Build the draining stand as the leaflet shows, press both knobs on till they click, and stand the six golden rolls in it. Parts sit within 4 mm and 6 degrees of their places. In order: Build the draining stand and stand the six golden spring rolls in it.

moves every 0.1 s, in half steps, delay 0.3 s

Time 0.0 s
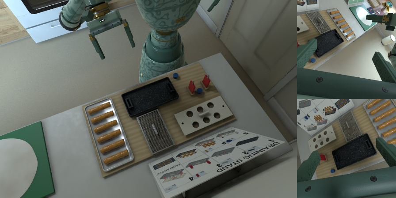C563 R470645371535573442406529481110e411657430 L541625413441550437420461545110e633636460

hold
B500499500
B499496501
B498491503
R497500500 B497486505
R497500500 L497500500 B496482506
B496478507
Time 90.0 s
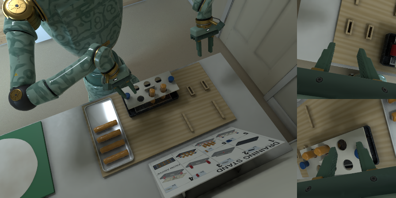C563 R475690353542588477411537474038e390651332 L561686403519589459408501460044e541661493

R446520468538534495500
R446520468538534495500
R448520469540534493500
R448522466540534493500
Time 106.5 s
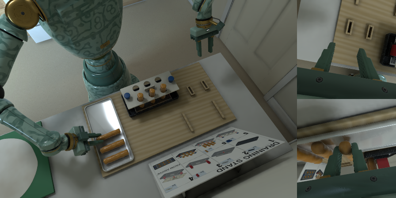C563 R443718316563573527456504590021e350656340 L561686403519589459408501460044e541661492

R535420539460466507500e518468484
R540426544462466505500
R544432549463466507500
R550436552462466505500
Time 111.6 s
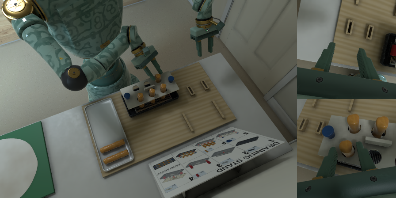C563 R506696381553570453434499425038e431651350 L561686403519589459408501460044e541661492

R443488443537532496500
R442498439538534495500
R442506436540534493500
R445510436538534495500
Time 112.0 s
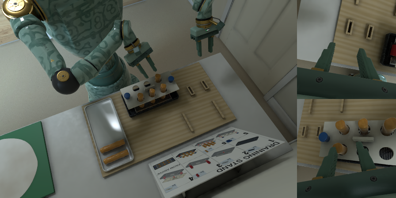C563 R496687375548578459422517440038e420647341 L561686403519589459408501460044e541661493

R445512436538532495500
R448514437537532493500
R448516437537534493500
R448516437538534495500
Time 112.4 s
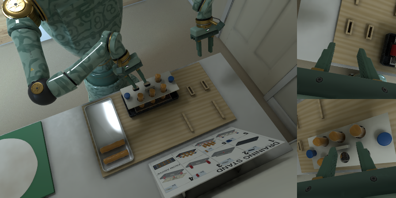C563 R486688363543585470412532464038e405648334 L561686403519589459408501460044e541661493

R449518438538532495500
R451518437537532493500
R452520435537534493500
R454520437537534493500
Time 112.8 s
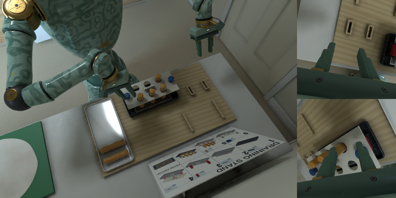C563 R474692348541590487409542501038e380650331 L561686403519589459408501460044e541661493

R455520438537532493500
R455522438537532493500
R454522437538532495500
R454522437537534493500
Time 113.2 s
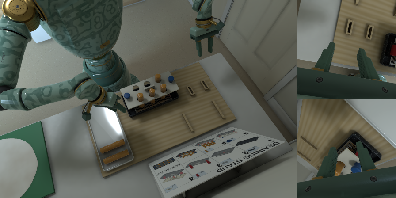C563 R464697335544590502415541534038e365650333 L561686403519589459408501460044e541661493

R456524437537534493500
R458526438537532493500
R459528437537532493500
R461532439537532493500
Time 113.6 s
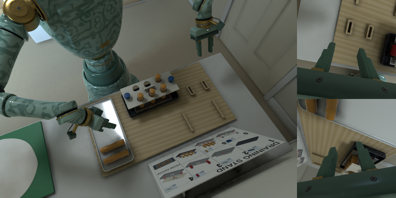C563 R456701323549586514427532560038e358650334 L561686403519589459408501460044e541661493

R467534443536532495500
R473532452530528494500
R483528467523520495500
R494522484514512498500
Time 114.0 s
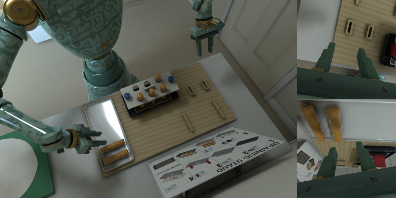C563 R447707310557578524445514582038e355652336 L561686403519589459408501460044e541661493

R499512496506506500500
R500504500
hold
R500500500500500500500
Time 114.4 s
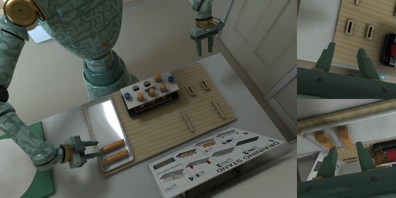C563 R444714302563572529459499591038e358656336 L561686403519589459408501460044e541661493

hold
hold
hold
R504508504500500500497
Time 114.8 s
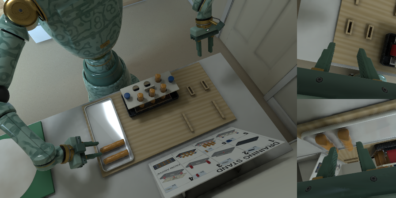C563 R444714302563572528460499592038e358656336 L561686403519589459408501460044e541661492

R510520505500500500496
R514532506
R514534506499500499497
R512528508
R507520505
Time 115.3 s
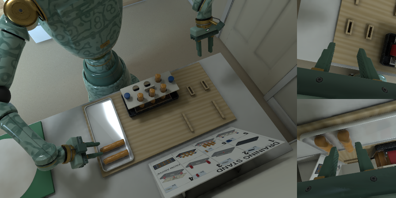C563 R445716303563572529460499592034e359658337 L561686403519589459408501460044e541661492

R504510502
hold
hold
R499498501500500500497
